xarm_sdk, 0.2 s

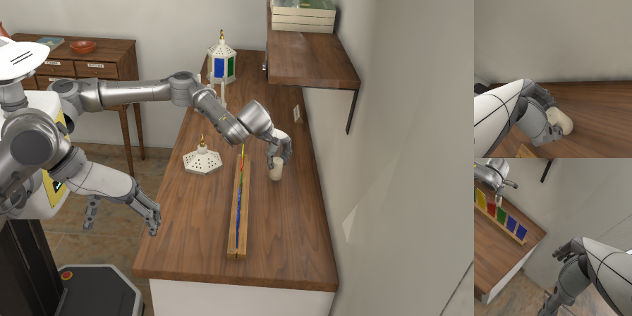R 405 -392 1178, 0 0 -100, 100 0 0, 104, tips 9 -10 133, 25 112 135, 7 113 135, -11 113 131. L 787 80 976, 0 0 -100, -76 -65 0, 33, tips 15 -26 134, 26 -75 135, 7 -75 135, -11 -44 63. Base. Camera 583 -923 1703, 6 82 -58, 100 -4 4
right.set_servo_cartesian([404.7, -391.7, 1177.6, -179.8, -0.2, 90.1])
right.set_gripper_position(850)
right.move_thumb(8.8, -9.9, 133.1)
right.move_index(24.9, 112.2, 134.9)
right.move_middle(6.5, 112.7, 135.4)
right.move_ring(-11.4, 113.1, 131.4)
left.set_servo_cartesian([786.6, 80.0, 976.0, -179.8, -0.2, -49.8])
left.set_gripper_position(269)
left.move_thumb(14.6, -26.1, 133.8)
left.move_index(25.5, -75.1, 135.4)
left.move_middle(6.7, -75.1, 135.3)
left.move_ring(-11.1, -44.3, 63.1)
base.move(0.0, 0.0, 0.0)

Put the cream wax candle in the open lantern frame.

right.set_servo_cartesian([404.8, -390.4, 1178.1, -179.9, -0.1, 90.0])
left.set_servo_cartesian([775.2, 128.9, 981.9, -180.0, -0.1, -48.7])
left.set_gripper_position(149)
left.move_thumb(15.5, -38.0, 131.2)
left.move_index(25.3, -69.5, 133.5)
left.move_middle(6.6, -68.5, 133.4)
left.move_ring(-11.1, -44.9, 61.1)
base.move(-0.1, -0.2, 0.0)
